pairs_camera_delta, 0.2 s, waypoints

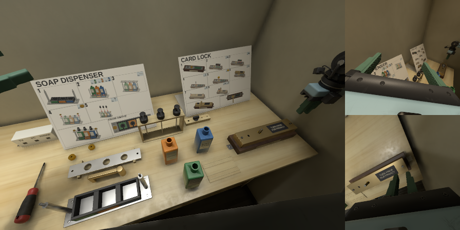R 542 -19 555, 0 67 74, 100 -4 4, 20. L -328 -102 265, 55 -58 61, 82 50 -27, 110. Base. Head -7 48. Camera 550, 0 -67 -74

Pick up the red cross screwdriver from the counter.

R: position x=+0 y=+0 z=+0 rotation rx=-0.1 ry=-0.1 rz=-0.1 | L: position x=+0 y=-1 z=+0 rotation rx=-0.1 ry=+0.1 rz=-0.1 | base forward=+0 left=+0 turn_left=+0.0 | head pan=-0.6 tilt=-0.1
